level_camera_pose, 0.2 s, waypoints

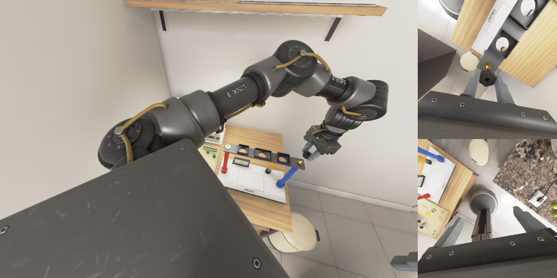R 340 297 -53, 0 100 0, 53 0 -85, 110. L 426 490 346, 0 100 0, -6 0 100, 35. Base. Head 58 49. Camera 833, 0 75 66, 100 0 0
R585574237500600500553500415110 L607623336500600500494500600035 B500500500 E500500

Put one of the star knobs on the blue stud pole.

L606626337500600500494500600000 E499500
